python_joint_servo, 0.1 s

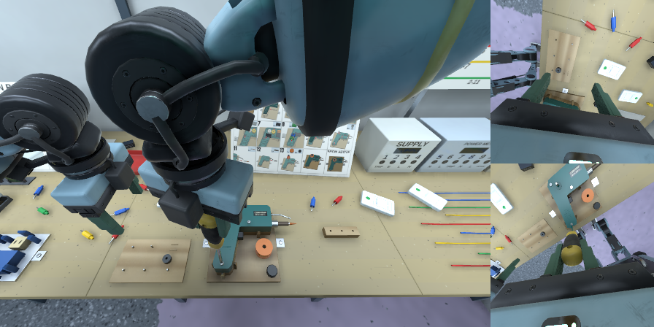R joints 154 5 -99 109 -56 75 116, 331 49 243, 0 -1 -100, -34 -94 1, 31. L joints 127 57 -88 127 -80 95 -19, 398 235 178, 0 0 -100, 100 0 0, 80. Torso joints 392. Base. Head 0 45. Camera 201 0 497, 71 0 -71, 0 -100 0
right.servo_j([2.694, 0.083, -1.733, 1.897, -0.983, 1.310, 2.028])
right.gripper.move(0.031)
left.servo_j([2.216, 0.991, -1.533, 2.225, -1.398, 1.657, -0.325])
left.gripper.move(0.080)
torso.move(0.392)
base.move(0.000, 0.000, 0.000)
head.move(-0.002, 0.786)

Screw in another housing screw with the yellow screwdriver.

right.servo_j([2.611, 0.093, -1.647, 1.890, -1.050, 1.400, 1.657])
right.gripper.move(0.000)
left.servo_j([2.214, 0.991, -1.534, 2.225, -1.400, 1.655, -0.325])
torso.move(0.393)
head.move(-0.001, 0.784)
